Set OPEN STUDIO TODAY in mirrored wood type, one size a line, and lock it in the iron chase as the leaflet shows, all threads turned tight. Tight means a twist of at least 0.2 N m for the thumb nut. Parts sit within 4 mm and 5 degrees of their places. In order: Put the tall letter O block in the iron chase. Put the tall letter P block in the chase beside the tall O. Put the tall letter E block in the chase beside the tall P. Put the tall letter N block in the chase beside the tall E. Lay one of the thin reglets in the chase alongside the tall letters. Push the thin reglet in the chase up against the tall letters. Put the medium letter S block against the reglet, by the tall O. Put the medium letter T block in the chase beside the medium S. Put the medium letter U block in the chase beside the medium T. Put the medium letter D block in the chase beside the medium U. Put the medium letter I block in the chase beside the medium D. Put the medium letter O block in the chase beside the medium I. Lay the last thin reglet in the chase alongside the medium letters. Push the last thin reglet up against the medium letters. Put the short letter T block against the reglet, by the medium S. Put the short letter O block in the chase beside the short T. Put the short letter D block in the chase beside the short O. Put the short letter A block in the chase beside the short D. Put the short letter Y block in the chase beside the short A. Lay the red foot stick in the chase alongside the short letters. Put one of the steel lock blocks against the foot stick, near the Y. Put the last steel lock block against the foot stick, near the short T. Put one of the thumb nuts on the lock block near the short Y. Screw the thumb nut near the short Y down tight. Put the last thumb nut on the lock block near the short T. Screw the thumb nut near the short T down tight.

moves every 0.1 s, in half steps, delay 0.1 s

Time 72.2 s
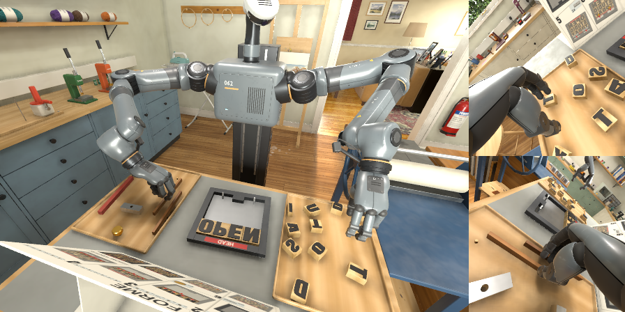C533 R443624380507600498595493471014t517532623i525562625m506562625r487540567e392557467 L576607340499600501531500595055t516489624i527418624m506417625r487460566e633530434

R502518501
R499506502
hold
hold
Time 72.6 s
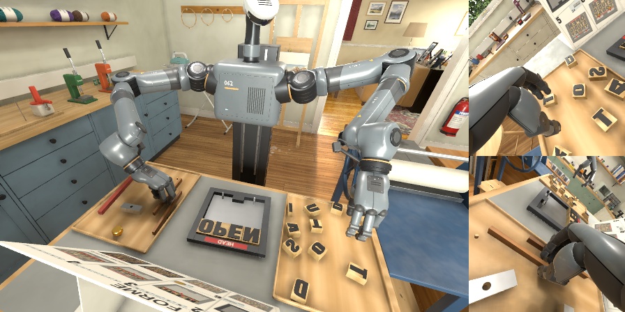C533 R443628380507600497595493470014t517532623i525562625m506562624r487540567e392559467 L576607340499600501531500595055t516489624i527418624m506417625r487460566e633530434

R500502500t500501500i500499500m500499500
Rt500505500i500495500m500496500
Rm500496500
Rt500504500i499495500m500496500
Rt500504500i499495500m500495500
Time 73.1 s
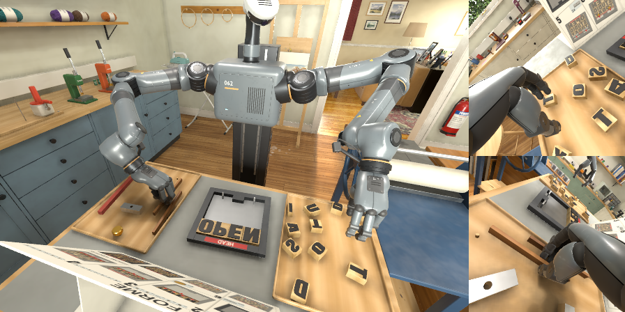C533 R443628380507600498595493470007t517535623i525559625m506559624r487540567e392559467 L576607340499600501531500595055t516489624i527418624m506417625r487460566e633530434

R500500500t500501500i500499500m500500501
Rt501507498i500497499m500498499r500500499
Rt502513495i500494497m500496497r500500497
Rt502516494i499492497m500493496
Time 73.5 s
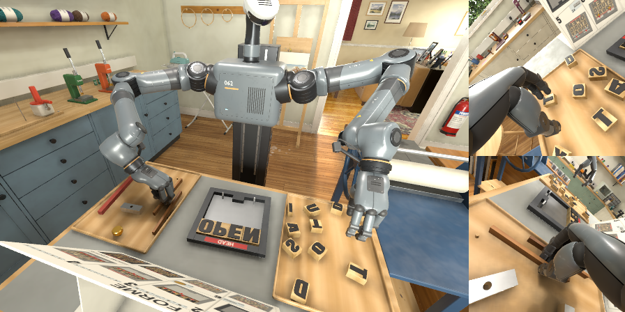C533 R443628380507600498595493470005t517536624i524557625m506558625r487540567e392559467 L576607340499600501531500595055t516489624i527418624m506417625r487460566e633530434

R500488500r500500497
R500470500i499491497m500493497r500500497e499482502
R507452498500504500500r500500497e498470503
R515442496501510498500r500500497
